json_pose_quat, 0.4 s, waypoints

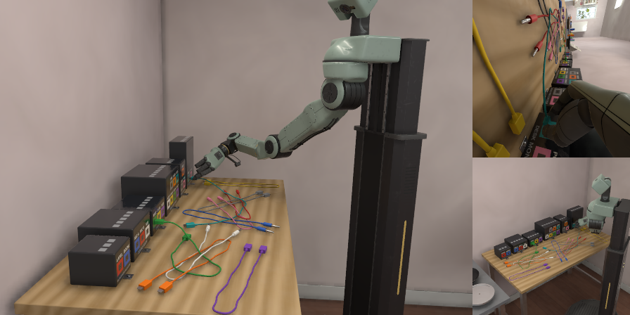R 442 -606 51, 73 -29 -61, 41 91 6, 4, tips 20 39 148, 21 72 150, 8 54 76, -13 51 68. Base. Camera 862 1182 525, -32 -93 -20, -95 32 1
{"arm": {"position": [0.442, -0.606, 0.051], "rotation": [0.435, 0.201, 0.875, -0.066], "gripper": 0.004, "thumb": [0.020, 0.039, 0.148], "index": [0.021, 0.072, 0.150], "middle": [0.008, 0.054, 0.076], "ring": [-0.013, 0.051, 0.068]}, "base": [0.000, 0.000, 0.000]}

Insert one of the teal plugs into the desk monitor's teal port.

{"arm": {"position": [0.448, -0.608, 0.052], "rotation": [0.435, 0.202, 0.875, -0.066], "gripper": 0.000, "thumb": [0.024, 0.067, 0.138], "index": [0.026, 0.045, 0.139], "middle": [0.008, 0.053, 0.077]}, "base": [0.000, 0.000, -0.001]}
